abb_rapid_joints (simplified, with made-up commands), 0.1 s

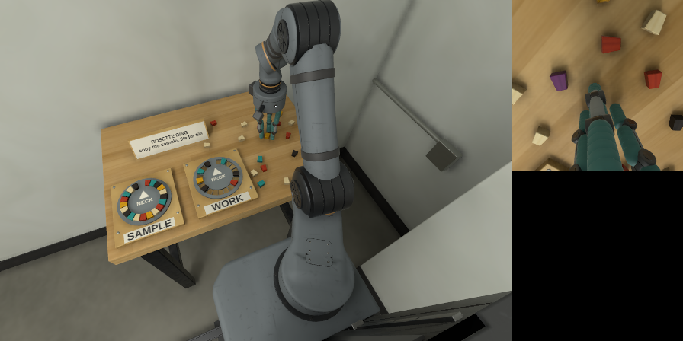R joints 30 -23 32 105 -13 50 -17, 560 -121 22, 0 0 -100, -4 -100 0, 30. Torso joints 679. Base. Head -22 56. Camera 6 143 682, 52 -21 -83, -37 -93 0
MoveAbsJ [29.9,-23.3,31.6,105.1,-13.4,50.3,-17.1], v10, fine, tool0;
g_MoveTo 30.0;
Set_torso [679.5];
Set_base [0.0,0.0,0.0];
Set_head [-21.6,55.8];

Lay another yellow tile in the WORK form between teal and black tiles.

g_MoveTo 13.0;
Set_head [-21.5,55.7];
